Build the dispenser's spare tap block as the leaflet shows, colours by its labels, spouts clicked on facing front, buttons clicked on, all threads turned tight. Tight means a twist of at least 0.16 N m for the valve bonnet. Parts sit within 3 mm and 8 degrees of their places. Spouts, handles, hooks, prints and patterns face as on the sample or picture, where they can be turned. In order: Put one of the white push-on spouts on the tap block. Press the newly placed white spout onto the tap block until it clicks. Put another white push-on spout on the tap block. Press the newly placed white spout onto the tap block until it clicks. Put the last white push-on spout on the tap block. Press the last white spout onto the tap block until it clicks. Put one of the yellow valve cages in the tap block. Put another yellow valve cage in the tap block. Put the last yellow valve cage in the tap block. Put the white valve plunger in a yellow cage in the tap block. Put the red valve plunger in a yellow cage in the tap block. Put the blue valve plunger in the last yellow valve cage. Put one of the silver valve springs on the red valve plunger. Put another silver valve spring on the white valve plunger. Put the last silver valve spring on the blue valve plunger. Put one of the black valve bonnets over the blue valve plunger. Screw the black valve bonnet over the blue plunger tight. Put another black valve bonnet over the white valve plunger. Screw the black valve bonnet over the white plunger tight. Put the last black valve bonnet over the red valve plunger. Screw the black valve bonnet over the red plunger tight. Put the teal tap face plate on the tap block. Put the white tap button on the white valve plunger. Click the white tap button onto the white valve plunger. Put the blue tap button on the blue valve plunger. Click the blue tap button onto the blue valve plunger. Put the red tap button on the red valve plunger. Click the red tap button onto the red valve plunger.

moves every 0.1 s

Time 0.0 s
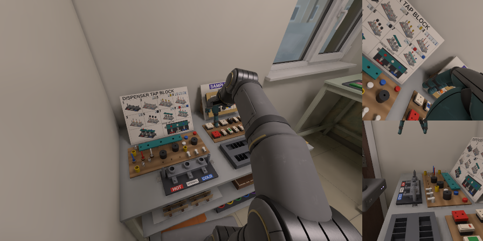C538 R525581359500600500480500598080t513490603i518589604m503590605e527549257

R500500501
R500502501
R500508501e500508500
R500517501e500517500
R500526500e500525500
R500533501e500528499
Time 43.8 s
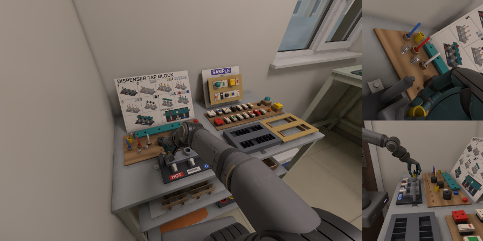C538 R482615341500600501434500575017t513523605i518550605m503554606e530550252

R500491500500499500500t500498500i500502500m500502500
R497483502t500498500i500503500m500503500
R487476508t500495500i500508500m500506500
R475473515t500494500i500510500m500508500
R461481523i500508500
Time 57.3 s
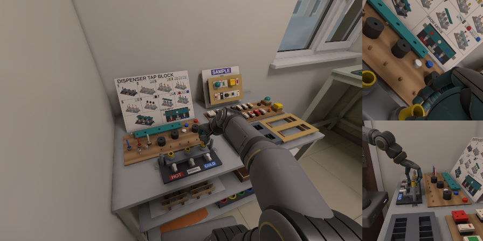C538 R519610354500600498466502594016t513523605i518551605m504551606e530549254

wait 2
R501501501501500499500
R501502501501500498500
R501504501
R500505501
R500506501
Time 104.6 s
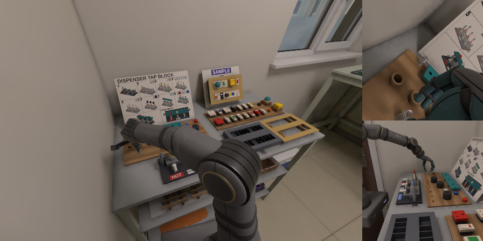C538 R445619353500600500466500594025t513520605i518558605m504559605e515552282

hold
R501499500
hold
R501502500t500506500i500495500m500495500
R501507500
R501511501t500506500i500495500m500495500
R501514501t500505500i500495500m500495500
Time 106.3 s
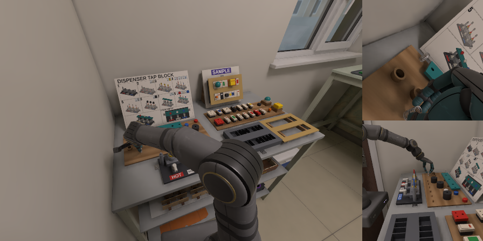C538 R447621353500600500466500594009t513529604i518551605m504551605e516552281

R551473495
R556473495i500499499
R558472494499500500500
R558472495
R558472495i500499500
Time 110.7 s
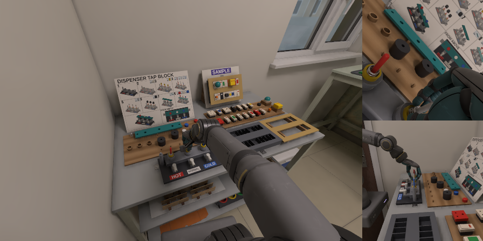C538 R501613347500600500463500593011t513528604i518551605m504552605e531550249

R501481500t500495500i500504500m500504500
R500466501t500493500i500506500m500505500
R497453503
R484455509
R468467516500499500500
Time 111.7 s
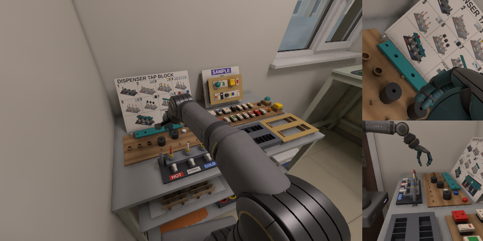C538 R479599358500600499460501592025t512520604i518558605m504558605e525548265

R442519528501496500500
R442519528501496501500
R442519528500496501500
R443519528500497501500
R443519528501497500500
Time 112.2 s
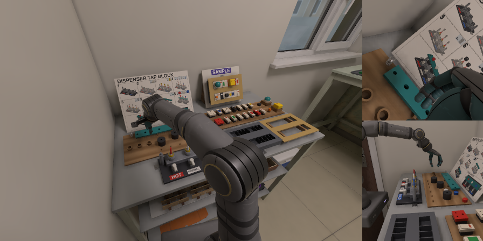C538 R454607369500600499455501589025t512520604i518558605m504558605e516553285

R443519528501497500500
R443518528501496500500
R446517526
R452517524501497501500
R466517517
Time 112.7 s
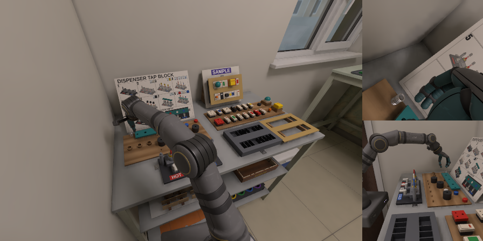C538 R431614380501600499452501587025t512520604i518558605m504558605e501568302

R480517511
R492512504
R498506502
hold
hold
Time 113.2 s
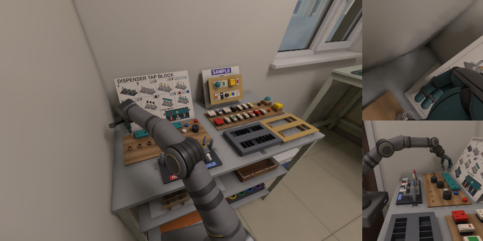C538 R426619383500600500451500587025t512520604i518558605m504558605e497574305

hold
hold
hold
R501498500
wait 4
R501500503
R501500505
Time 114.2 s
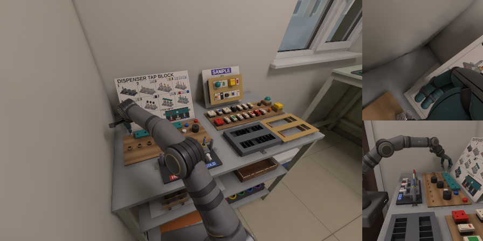C538 R426619383500600500451500587025t512520604i518558605m504558605e497574305

hold
hold
hold
hold
R501504498t500505500i500496500m500496500
R501508496i500491500
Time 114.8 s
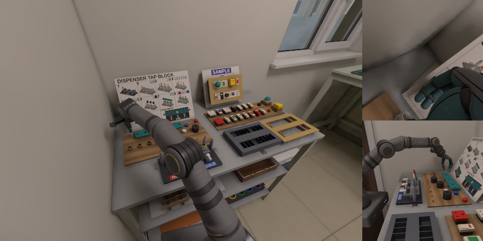C538 R426619384500600500451500587023t513521604i518557605m504557605e496575306

R502513496i500496500m500496500
R501513498t500504500i500495500m500496500
R501510500t500504500m500496500
Rm500496500
Rt500501500m499500500
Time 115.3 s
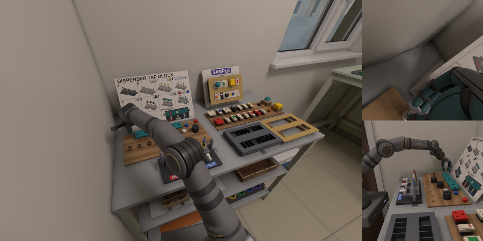C538 R426624383500600500451500587010t513528604i518550605m504551605e497574305

Rt500501500i500499500
Ri500498500m500501500
Rm500499500
hold
Rt500502499
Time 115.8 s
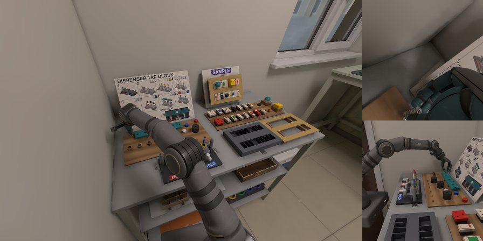C538 R426624383500600500451500587009t513528605i518549606m503551605e497574305

R501495500
R501487500
R507474498
R519463494
R535460490
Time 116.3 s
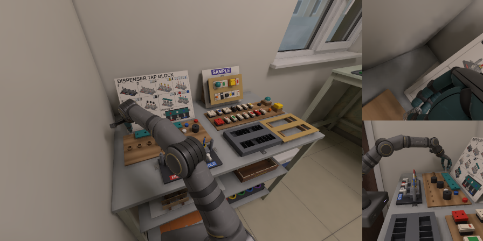C538 R428618382500600500451500587009t513528604i518549606m503551605e498572304

R550468485500502500500i500498499
R559479482499503500500
R564486480499504499500
R566488480499504499500
R566488480500504499500
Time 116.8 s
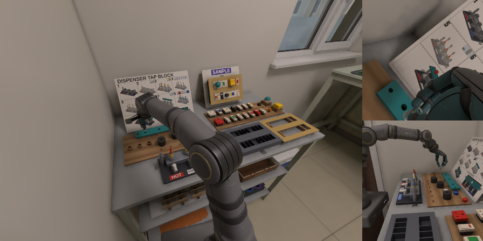C538 R451608375500600500454500589008t512528604i518548605m503551605e514556291

R566488480500504500500
R566488480499504500500
R566488480499504500500
R566488480499504499500
R566488480499503499500
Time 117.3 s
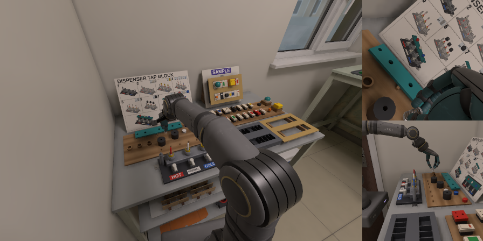C538 R478603367500600500459499591008t513528604i518548605m503551605e524549273

R565488480499503499500m500499500
R565488480499504500500t501501500
R565488480499504500500
R563488481500504500500
R561489482500503500500t500502500
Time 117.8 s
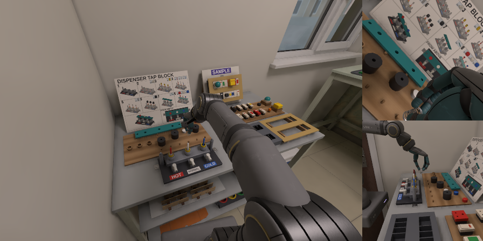C538 R505598358500600500464500593009t513528604i518548605m503550605e527549257

R550494485500503499500
R536502490
R520507495499501499500
hold
R503503500
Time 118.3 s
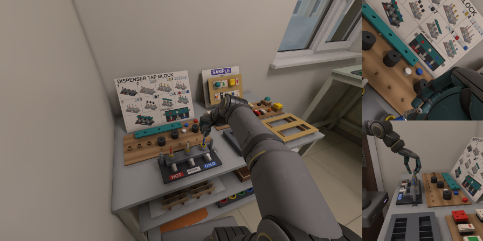C538 R519598354500600500466500594008t513528604i518548605m503550605e528550252

Ri499500500
hold
R500500501
hold
hold
R500501501
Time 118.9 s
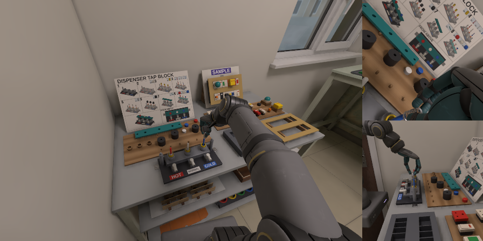C538 R519598354500600500466500594009t513528604i517549605m503550605e528550252

R499501502
hold
hold
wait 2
R500501500
R500502499
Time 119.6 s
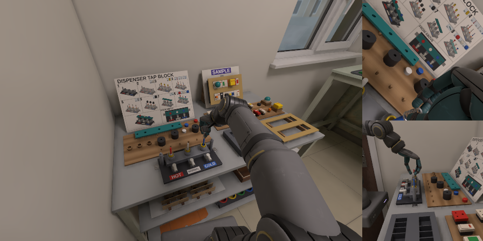C538 R519599354500600500466500594009t513528604i517549605m503550605e528549252

R499505499
R500508500
R500512500
R500515501
R500522501
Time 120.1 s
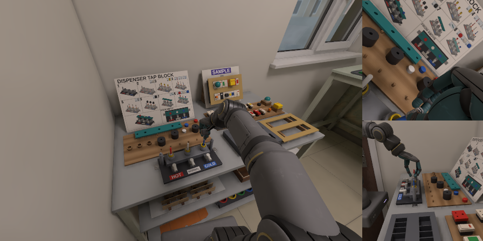C538 R519602353500600500466500594009t513528604i517549605m503550605e528550252

R500527501
R501528500
R501525500
R500516501
R500508501
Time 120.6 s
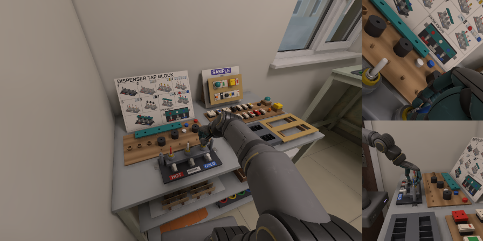C538 R519612353500600500466500594009t513528604i517549605m503550605e528549253

hold
hold
hold
R501500501500498500500t499501500i500499500
R500500501500496500500
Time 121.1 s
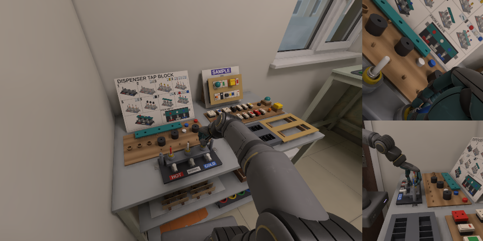C538 R519613353500600500465500594009t513528605i517549605m503550605e529549254

R500499501t500499500i500501500m500501500
R500496501
R500489500t500498500i500503500m500502500
R500479500t500497500i500503500m500503500
R500461501t500494500i500507500m500506500
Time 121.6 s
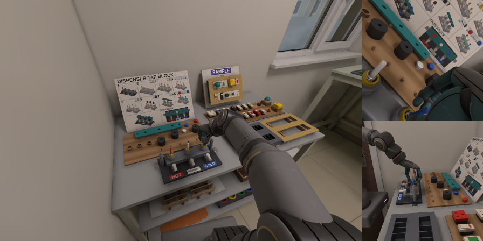C538 R519609353500600500463500593014t513525605i517552605m503553605e529549253

R500450505500499500500t500490500i500511500m500510500
R499459521500495500500t500486500i500515500m500514500
R496481539500490500500t500484500i500517500m500516500
R494508554500483500500
R493525560500479501500
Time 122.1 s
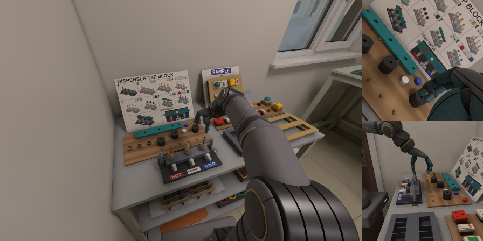C538 R517599366500600499451501587053t512507605i517572605m503572605e528548264

R494535561500477501500m501502500
R494538560501476501500
R494538558501477500500
R494535552501480500500
R495531538501486500500
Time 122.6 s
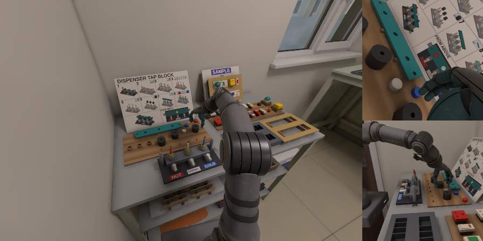C538 R515613389500600499426501567055t513505605i517573605m504573605e527556294

R498526523
R499517510
hold
hold
hold
hold
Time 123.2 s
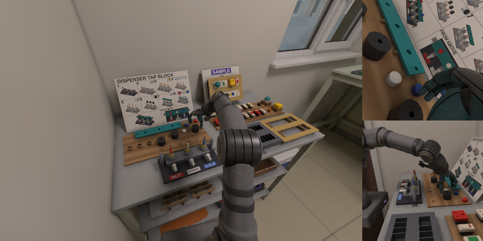C538 R514619393500600500424500565055t513505605i517573605m504573605e528561302

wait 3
R501499500
hold
hold
R500505500t500504500i500495500m500495500
R500511500
R500516500t500504500i500495500m500495500
R501517501t500504500i500495500m500495500
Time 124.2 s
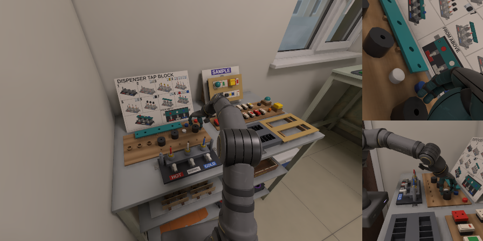C538 R514622393500600500424500565046t513509605i517568605m504568605e528561302

Rt500504500i500495500m500495500
R500506501t500504500i500495500m500495500
Rt500504500i500495500m500495500
Rt500501500i500495500m500495500
Rt500502500i500499500m500499500
Rt500507499i500498499m500499499
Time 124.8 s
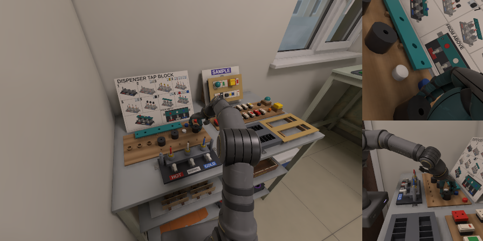C538 R514625393500600500424500565038t513512605i517562605m504562606e528561303

Rt501512498i500496499m500498499
Rt501513498i500494499
R501495499i500492499m500495499
R501487497
R502478488500497500500
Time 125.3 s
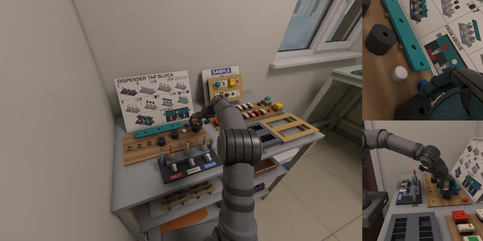C538 R514623393500600500424500565036t513514604i518562605m504562605e528561302

R503470475500491500500
R505467462500484500500
R506466455500479500500
R506467453499476500500
R506467453499475500500
